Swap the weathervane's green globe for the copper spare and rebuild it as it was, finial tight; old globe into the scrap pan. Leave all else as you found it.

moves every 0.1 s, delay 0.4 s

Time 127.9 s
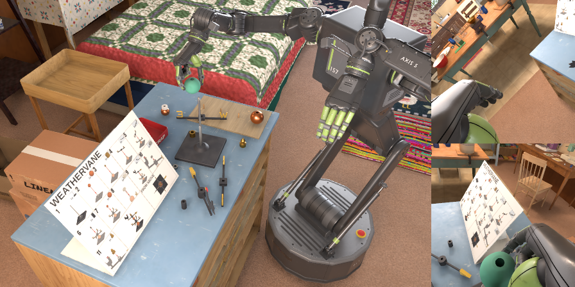C544 R475691522518591462410500457032t515514625i516577625m506545563r489543556l478542551e520681612 L572667441500600499561501580096t515512623i521394624m504394625r487393622l472396602e643631410

R456541511510502506500
R456541511510502506500
R456542511510502506500
R457541510510502506500
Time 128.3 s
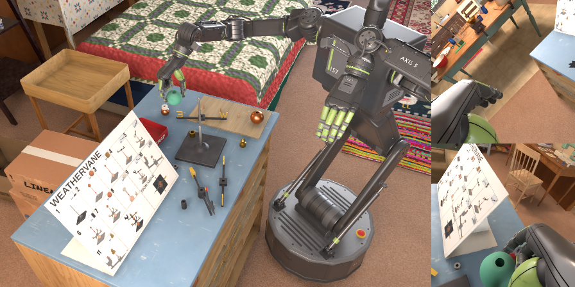C544 R458708527513596474409501459032t515514625i516577625m506545563r489543556l478542551e519685608 L572667441500600499561501580096t515512623i521394624m504394625r487393622l472396602e643631410

R462537509509502505500
R467531508508502505500
R476522506506501504500
R485514504504501503500
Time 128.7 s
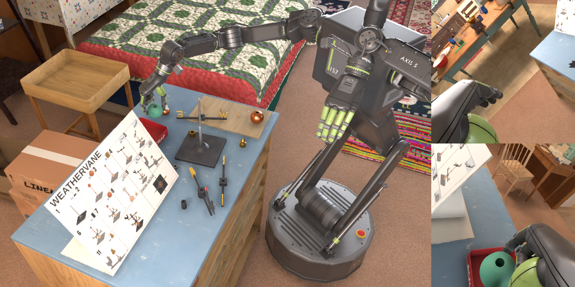C544 R438726533506599489408501461032t515514625i516577625m506545563r489543556l478542551e516688599 L572667441500600499560501580096t515512623i521394624m504394625r487393622l472396602e643631410

R492506502
R498500501
hold
hold
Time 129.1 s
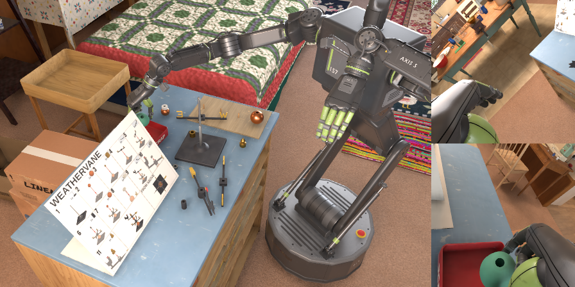C544 R425740537501600500407501462032t515514625i516577625m506545563r489543556l478542551e513690585 L572667441500600499561501580096t515512623i521394624m504394625r487393622l472396602e643631410

R504506499
R506514499
R507521499
R505523499
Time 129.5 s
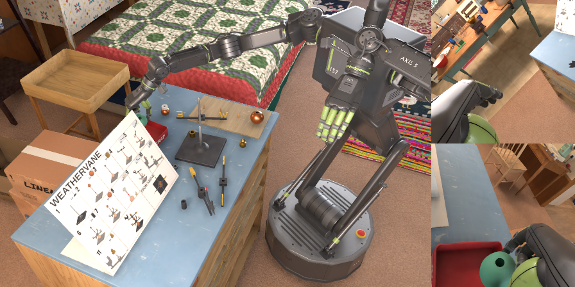C544 R424740538500600500407500462032t515514625i516577625m506545563r489543556l478542551e513690584 L572667441500600499561501580096t515512623i521394624m504394625r487393622l472396602e643631410

R503524500
R502521500
R502515500
R502508500
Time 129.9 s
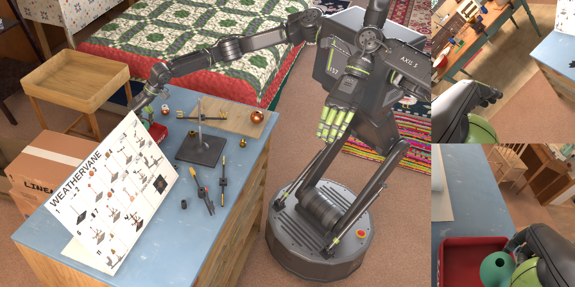C544 R426749537500600500407500462032t515514625i516577625m506545563r489543556l478542551e514694584 L572667441500600499561501580096t515512623i521394624m504394625r487393622l472396602e643631410

R501503500
hold
hold
hold
